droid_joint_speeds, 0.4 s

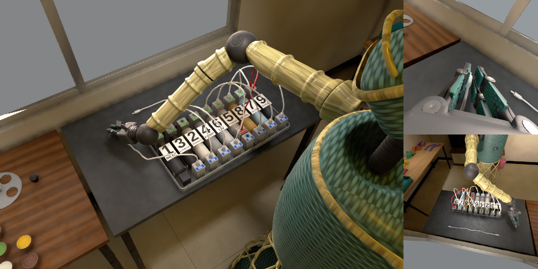R joints 85 16 56 84 14 52 112, 939 40 106, 84 10 -53, 12 -99 1, 13. Torso joints 827. Base. Camera 138 497 1295, 34 -47 -82, -80 -61 2

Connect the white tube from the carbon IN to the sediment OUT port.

[0.48, 0.17, -0.05, 0.17, 1.58, -0.31, -1.16, 1.00, 0.000, 0.000, 0.000, 0.000]
